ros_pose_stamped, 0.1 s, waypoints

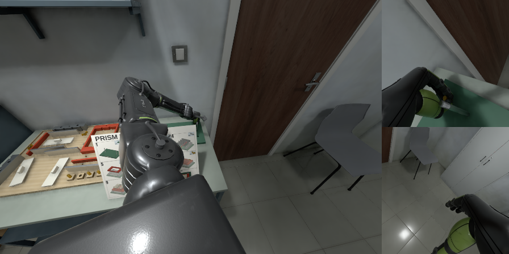R 330 -378 1211, 0 0 -100, 100 1 0, 96, tips 15 -12 123, 21 106 124, 4 106 125, -13 107 122, -28 104 102. L 357 667 838, 6 7 -100, -76 -65 -9, 0, tips 15 -39 124, 23 -50 124, 5 -57 124, -10 -43 56, -22 -42 51. Base. Head 66 43. Camera 54 76 1432, 30 67 -68, 91 -41 0
right_pose: {position: {x: 0.3300, y: -0.3783, z: 1.2108}, orientation: {x: 0.704, y: 0.710, z: 0.001, w: 0.001}}
right_gripper: {position: 0.0960}
right_thumb: {thumb_x: 0.0150, thumb_y: -0.0120, thumb_z: 0.1231}
right_index: {index_x: 0.0211, index_y: 0.1057, index_z: 0.1242}
right_middle: {middle_x: 0.0040, middle_y: 0.1063, middle_z: 0.1253}
right_ring: {ring_x: -0.0125, ring_y: 0.1067, ring_z: 0.1216}
right_little: {little_x: -0.0281, little_y: 0.1044, little_z: 0.1022}
left_pose: {position: {x: 0.3573, y: 0.6668, z: 0.8376}, orientation: {x: -0.907, y: 0.417, z: -0.012, w: 0.046}}
left_gripper: {position: 0.0000}
left_thumb: {thumb_x: 0.0151, thumb_y: -0.0393, thumb_z: 0.1239}
left_index: {index_x: 0.0231, index_y: -0.0496, index_z: 0.1243}
left_middle: {middle_x: 0.0049, middle_y: -0.0574, middle_z: 0.1244}
left_ring: {ring_x: -0.0099, ring_y: -0.0432, ring_z: 0.0558}
left_little: {little_x: -0.0217, little_y: -0.0416, little_z: 0.0509}
base: {forward: 0.0000, left: 0.0000, turn_left: 0.000}
head: {pan: 1.150, tilt: 0.752}

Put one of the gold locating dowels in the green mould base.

right_pose: {position: {x: 0.3296, y: -0.3784, z: 1.2109}, orientation: {x: 0.707, y: 0.707, z: 0.000, w: -0.001}}
left_pose: {position: {x: 0.3573, y: 0.6668, z: 0.8336}, orientation: {x: -0.908, y: 0.417, z: -0.012, w: 0.042}}
left_thumb: {thumb_x: 0.0154, thumb_y: -0.0531, thumb_z: 0.1189}
left_index: {index_x: 0.0227, index_y: -0.0473, index_z: 0.1237}
left_middle: {middle_x: 0.0051, middle_y: -0.0449, middle_z: 0.1178}
left_ring: {ring_x: -0.0101, ring_y: -0.0435, ring_z: 0.0556}
left_little: {little_x: -0.0211, little_y: -0.0410, little_z: 0.0509}
base: {forward: -0.0002, left: 0.0000, turn_left: 0.000}
